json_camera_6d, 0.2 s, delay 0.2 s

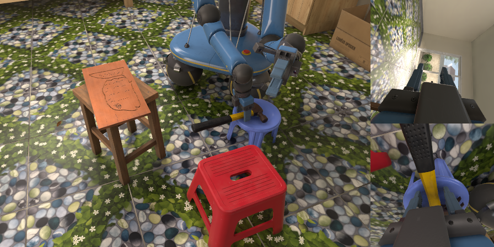R 256 -43 1205, 17 65 74, -36 -66 66, 56. L 234 -105 719, -46 63 -63, 0 -71 -70, 45. Camera 1004, 0 -71 -70
{"right": {"position": [0.256, -0.043, 1.205], "rotation": [-0.920, 0.373, -0.123, -0.356, -0.657, 0.664], "gripper": 0.056}, "left": {"position": [0.234, -0.105, 0.719], "rotation": [0.888, 0.323, -0.328, -0.002, -0.711, -0.703], "gripper": 0.045}}

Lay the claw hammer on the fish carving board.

{"right": {"position": [0.256, -0.044, 1.204], "rotation": [-0.920, 0.373, -0.123, -0.355, -0.657, 0.665], "gripper": 0.018}, "left": {"position": [0.234, -0.105, 0.719], "rotation": [0.888, 0.323, -0.328, -0.002, -0.711, -0.703], "gripper": 0.045}}
